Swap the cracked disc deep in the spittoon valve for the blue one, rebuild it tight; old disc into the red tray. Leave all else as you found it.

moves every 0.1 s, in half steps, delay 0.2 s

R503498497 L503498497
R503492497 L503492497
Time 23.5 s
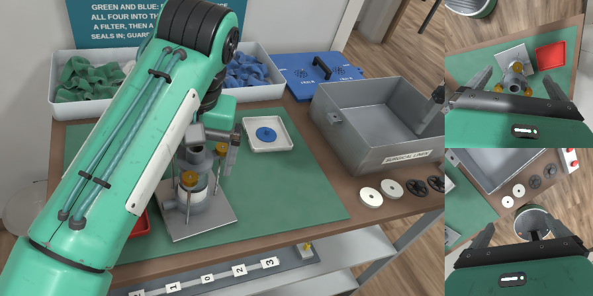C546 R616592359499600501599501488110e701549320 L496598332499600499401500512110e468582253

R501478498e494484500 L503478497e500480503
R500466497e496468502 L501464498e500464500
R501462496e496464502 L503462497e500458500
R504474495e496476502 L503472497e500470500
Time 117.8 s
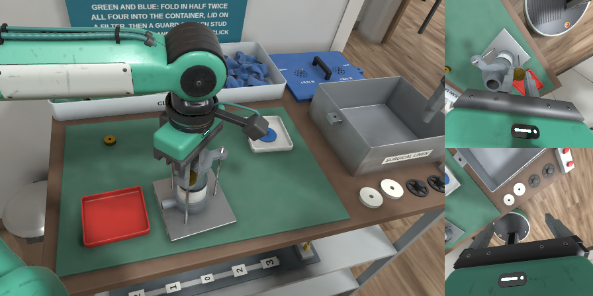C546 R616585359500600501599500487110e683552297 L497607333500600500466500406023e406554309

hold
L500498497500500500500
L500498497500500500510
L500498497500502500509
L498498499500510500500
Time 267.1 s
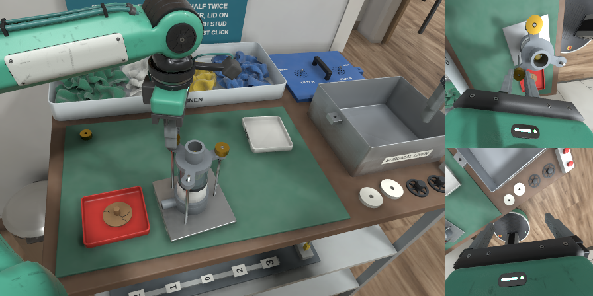C546 R616585359500600501599500487110e683550296 L488606354500600500483500401023e406563311

L500498497503612500500
L500498497503610500500
L500498497501612498500e503504503
L500498497501612498500
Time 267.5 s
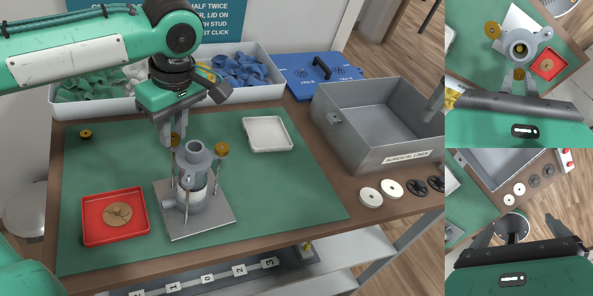C546 R616585359500600501599500487110e683550296 L488606354500600500410500456023e406564311

L500498497503610500500
L500498497503610500500e503502503
L500498497501612498500
L500498497500612500500
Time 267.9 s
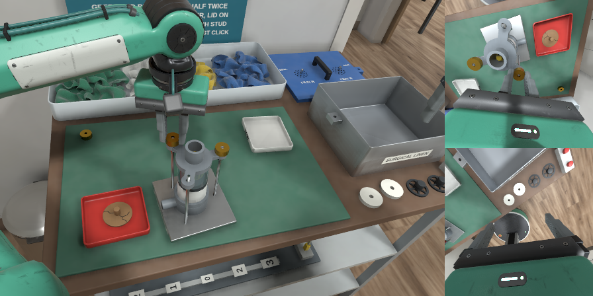C546 R616585359500600501599500487110e683550296 L488606354500600500404500528023e406565311

L500498497501612498500
L500498497501612498500e503500503
L500498497503610500500
L500498497503612500500
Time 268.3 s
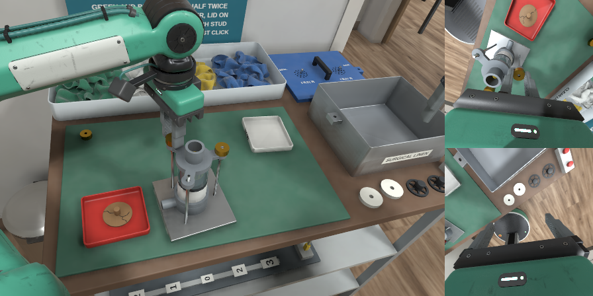C546 R616585359500600501599500487110e683550296 L488606354500600500457500590023e406566312

L500498497502612501500
L500498497502612501500e503504505
L500498497503610500500
L500498497503610500500
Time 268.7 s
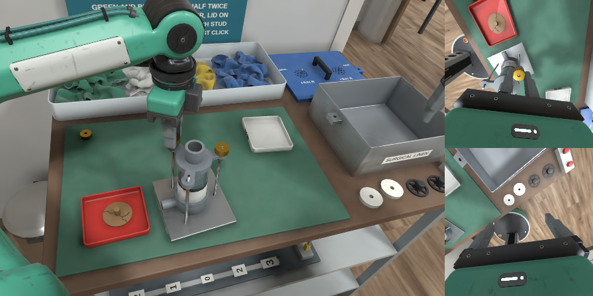C546 R616585359500600501599500487110e683550296 L488606354499600500540501592023e406568312

L500500497501612498500e503504503
L500500497501612498500
L500500497501610498500
L500500497501612498500e502502501
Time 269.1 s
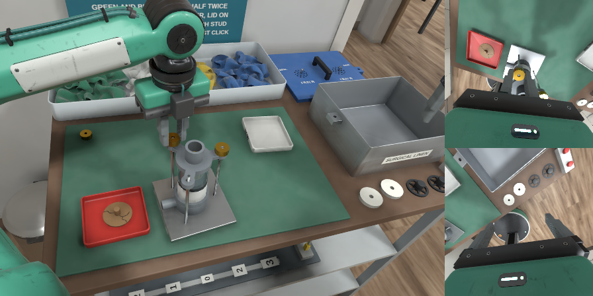C546 R616585359500600501599500487110e683550296 L488606354500600500595501532023e406568312

L501500498501612498500
L501500498501612498500
L501500498501602498500
L501500498501566498500
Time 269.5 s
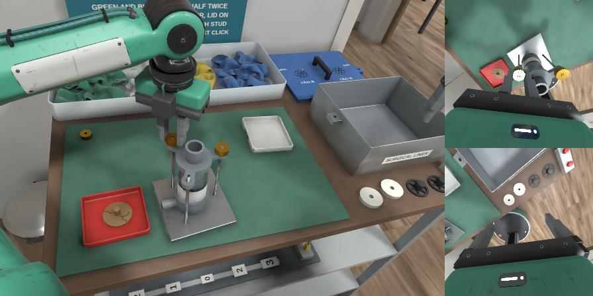C546 R616585359500600501599500487110e683550296 L488606354499600500581500442023e407569313

hold
hold
hold
L500498497501498498510
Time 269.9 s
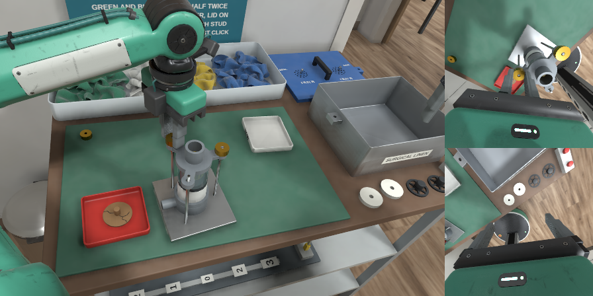C546 R616585359500600501599500487110e683550296 L488606354499600500569500427023e407570313

L500498497501490498509
L501498498500452500500e502492501
L501498498498410499500
L501498498500392500500
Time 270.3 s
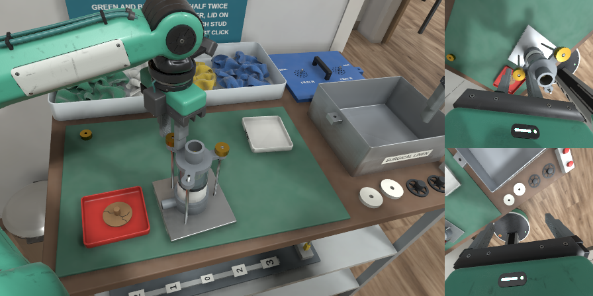C546 R616585359500600501599500487110e683550296 L488607354500600500584500446032e406569312

L500498497500388500500
L500498497500388500500e500494500
L500498497500390500500
L501498498499388502500
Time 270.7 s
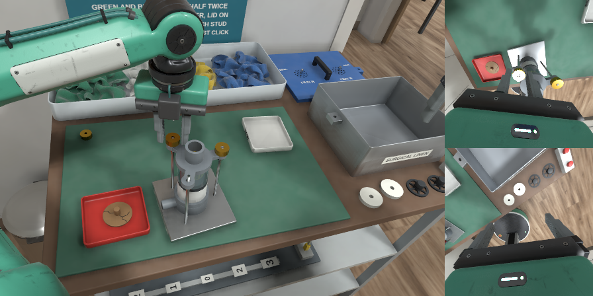C546 R616585359500600501599500487110e683550296 L488606354500600501596500528032e406569312

L501500498497388500500
L501498498498388499500e500494500
L500498497500388500500
L500498497499388502500
